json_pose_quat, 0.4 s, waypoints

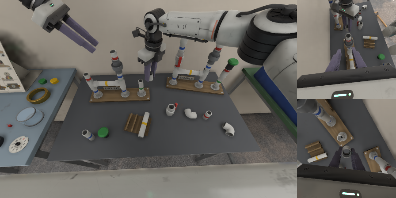R 580 -27 161, 4 6 -100, 71 -70 -1, 33. L 600 211 323, 1 -62 -79, -100 -1 0, 41. Base. Head -2 54. Camera 143 -3 570, 58 -2 -81, -4 -100 0
{"right": {"position": [0.580, -0.027, 0.161], "rotation": [0.019, -0.922, -0.385, -0.028], "gripper": 0.033}, "left": {"position": [0.600, 0.211, 0.323], "rotation": [0.229, 0.671, -0.666, 0.232], "gripper": 0.041}, "base": [0.000, 0.000, 0.000], "head": [-0.039, 0.950]}

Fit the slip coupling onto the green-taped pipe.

{"right": {"position": [0.582, -0.023, 0.161], "rotation": [0.020, -0.923, -0.383, -0.029], "gripper": 0.001}, "left": {"position": [0.599, 0.210, 0.323]}}
